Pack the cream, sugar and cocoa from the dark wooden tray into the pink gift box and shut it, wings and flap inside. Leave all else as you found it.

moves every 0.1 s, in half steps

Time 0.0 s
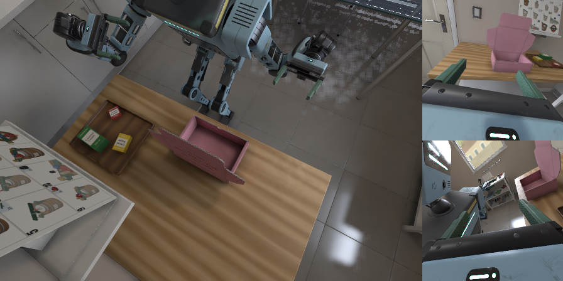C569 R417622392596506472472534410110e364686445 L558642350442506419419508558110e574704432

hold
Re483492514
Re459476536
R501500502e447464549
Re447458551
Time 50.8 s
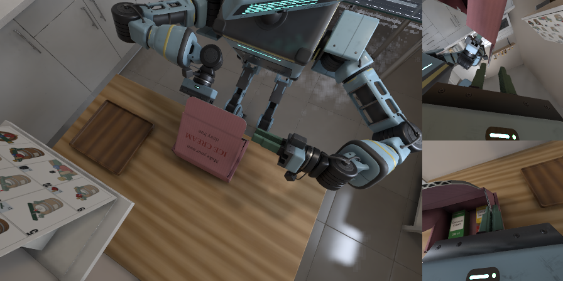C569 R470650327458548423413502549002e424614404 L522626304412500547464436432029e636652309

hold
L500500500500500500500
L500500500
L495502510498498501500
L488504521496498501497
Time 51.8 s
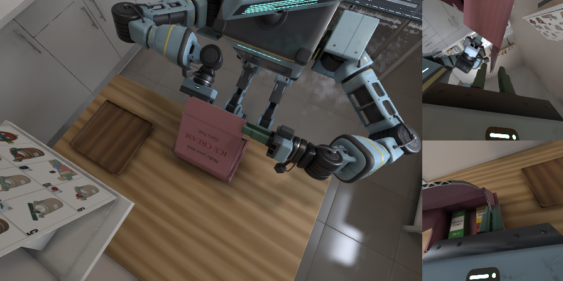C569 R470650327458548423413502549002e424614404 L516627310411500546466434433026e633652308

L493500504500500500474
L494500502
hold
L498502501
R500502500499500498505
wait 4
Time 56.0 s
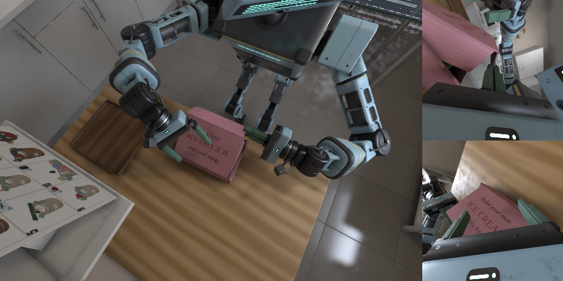C569 R479646298555575463417545468107e431624391 L517645315411500546527419552002e632675315

R532536489503496497500 L498514494468498519500
R532534494501496497500e509512489 L498512494468500519500e494514506
R528532497501496497500 L498512492468500519500
R521524501 L496512495470498518500
R515518508 L496510495472498518500
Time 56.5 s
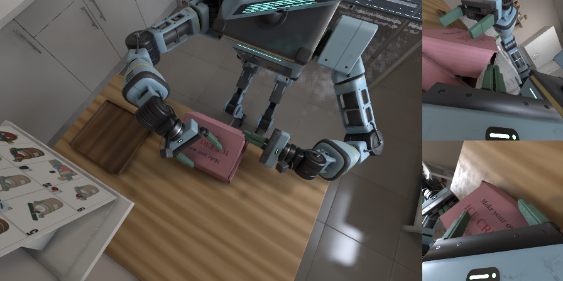C569 R487654297558574466419548466107e433628388 L516648314411501546537443573002e630679317

R509514510 L498504492478498516500
R505512509 L498500492485498511500
L499498496
L499498498504498501500
L501498504513500496500
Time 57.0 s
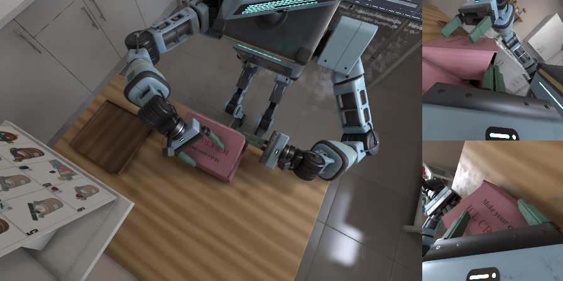C569 R488655298559573465419549466107e432628389 L516650314411501546541455580002e629681318

L503500510522500491500
L506500511529500486500
L506498513532500483500
L506496511534500482500
L504492511536500482500
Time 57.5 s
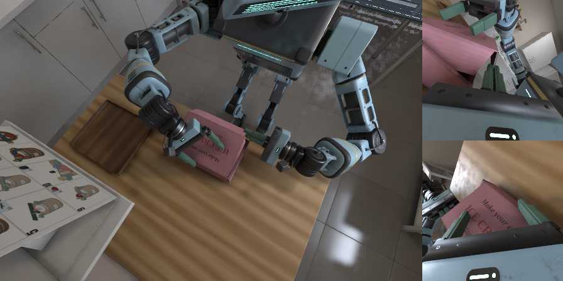C569 R488655298558574465419547465107e432628389 L518649317411500546533431565002e633678318

L503492510536500480500
L502490508534502481500
L502490506532502483500
L502490506530502484500
L499492504525502486522
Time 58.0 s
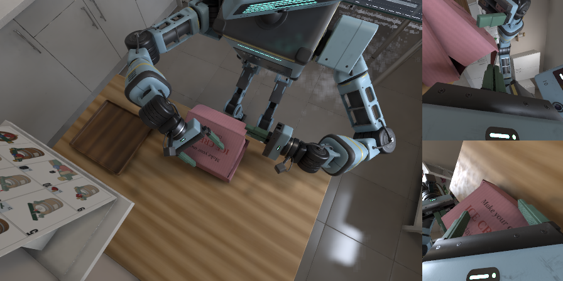C569 R488655298558574465419547465107e432628389 L519646319411500545520410540002e636673317

L499496503516502491500
L499496503509500495500
L501498502504500499500
hold
hold
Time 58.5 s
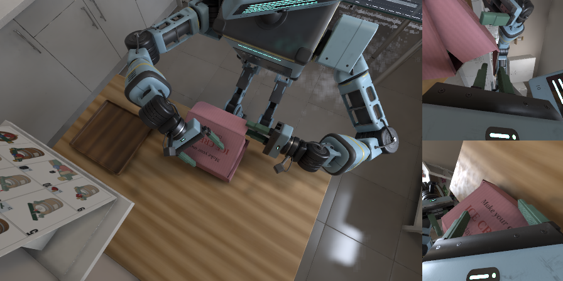C569 R488655298558574465419547465107e432628389 L519646319411500546516407532024e637672316

hold
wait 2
L511500494
L523498488
L532490483497496497500
L534482487491492492496
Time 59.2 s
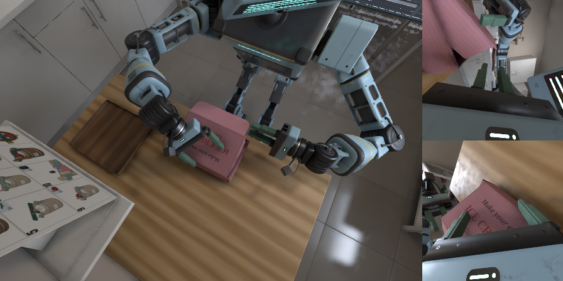C569 R488655298558574465419547465107e432628389 L523645317410501545515407533024e640670317

L516468499487484485500
L494460513483480480496
L476468523481478479500
L467480528481476479494
L457490531481476479500
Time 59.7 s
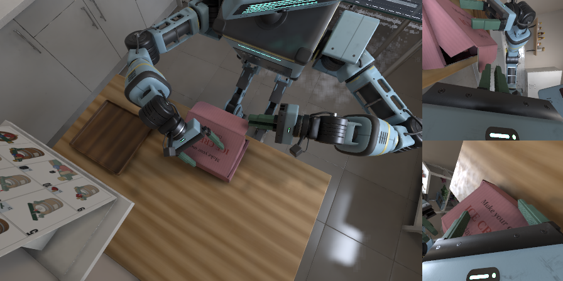C569 R488655298558574465419547465107e432628389 L521637320406522526492412548010e644652313

L452498533480476477497
L448502534480476477500
L449500531481476479497
L451502529481474481500
L453504524481474479500
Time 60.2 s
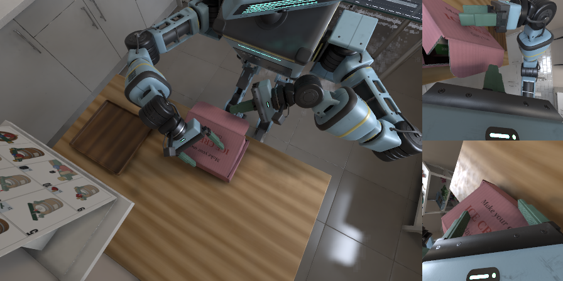C569 R488655298558574465419547465107e432628389 L506636330410544496462428558000e624640303

L459510517481476481500
L468514511484480484500
L478512505490486489500
L488508502493492492500
L494506502496496495500
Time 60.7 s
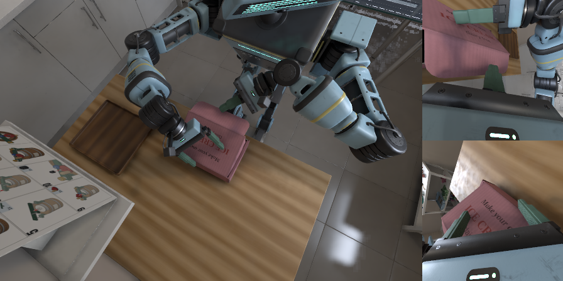C569 R488655298558574465419547465107e432628389 L499639332418553479446439559000e605632300

hold
hold
hold
R502508499 L499506496
R503510495 L498516494
R503510497 L495524491
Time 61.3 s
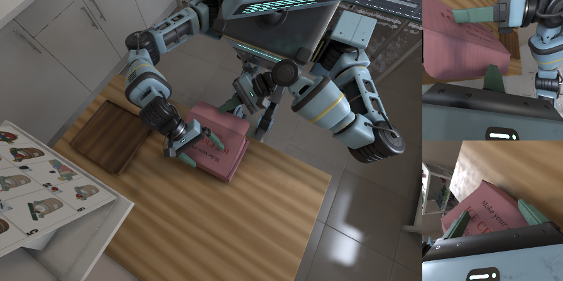C569 R488656297558574466419547465107e433629388 L499640331418553478445440559000e604633300

L494528489
L493526485
L492520484
L490516482
L489514480
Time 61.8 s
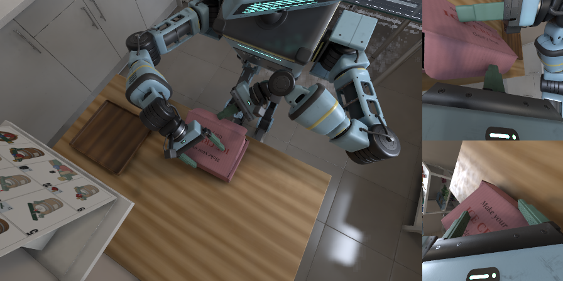C569 R488656297558574466419548466107e433629388 L497646328418553479446440559000e605638300

R500504500 L489514478500500500500
R500508500501500502500 L491514480
R501512502 L493518485
R501518502 L497522490
R500522500 L499526496
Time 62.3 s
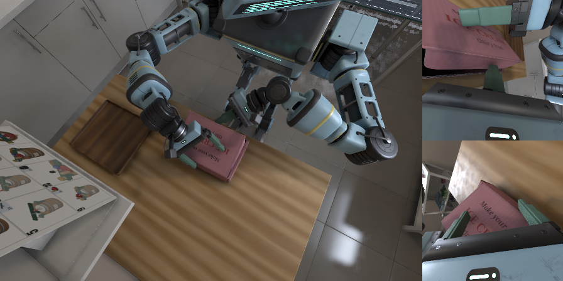C569 R488657297558574465419547465107e433629388 L496650325418553479446440559000e606641300

R500524500 L502526499
R500522500 L503524503e504510501
R501522502 L504522507e503508501
R503522501 L508512512e500506500
R500524500 L509504516
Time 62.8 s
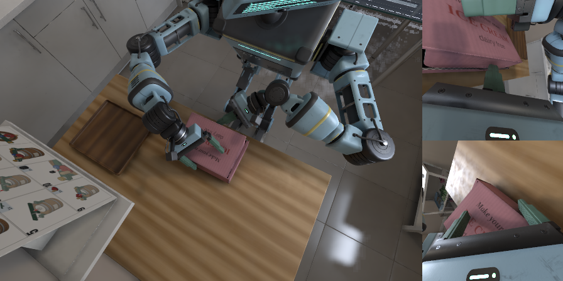C569 R488662297558574465419547465107e432632388 L497656327418553479446440559000e606644301

R500524500 L514494517
R499520498 L516486518
R499522498 L518482515
R497524499 L519480513
R497522497 L517480507500500500500
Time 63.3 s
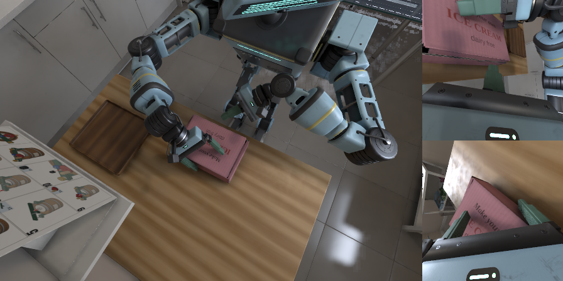C569 R488666297558574466419548465107e432634388 L501652332418553479446440559000e607642301

R497520497 L512482504e512482498
R497514497 L509486501
R497512497 L507490502
hold
hold
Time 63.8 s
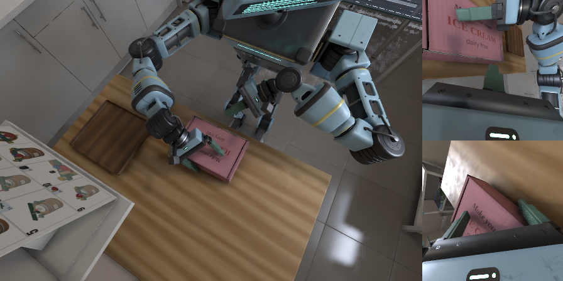C569 R488668296558574466419548465107e432635388 L504649333418553479446440559000e609639301

L499500498
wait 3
R497494497 L505498496497502497510
R494478494 L510494492496504493524
R492450494501502502503 L517490486494508489500
R487430500 L524486482491512484527
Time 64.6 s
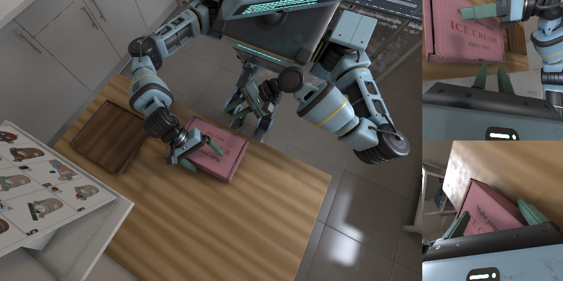C569 R487665295558574466419548466107e433633387 L505648332419556479445443561023e611637301

R471428522498500501500 L530480477487516481500
R457436548 L532480477487516479527
R448444565500500500500 L530480475486516477500e529464505
R447452570 L532478475488516477527
R450458567e461480561 L534478474489516478500e510482505
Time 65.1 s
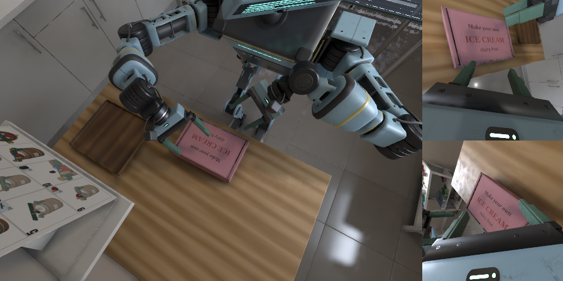C569 R476646308557574465419547466110e425626399 L514642325430570484446463576079e619628302

R456466559 L534480474487516479525
R468474542 L532482477487516479500e513470508
R481486525 L527482479490514482510
R491492511 L522486482493510485500
L513492489495506491500
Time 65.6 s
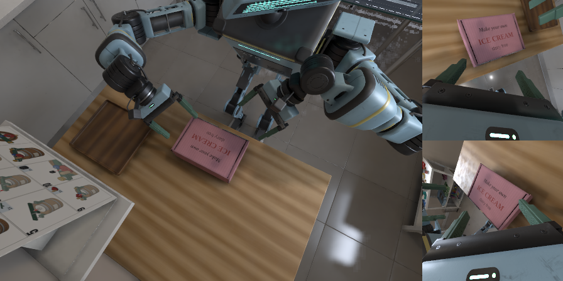C569 R468640318558574466419547466110e419623408 L522637319440579485451479585110e622623304

R500500500
L502500499
hold
hold
hold
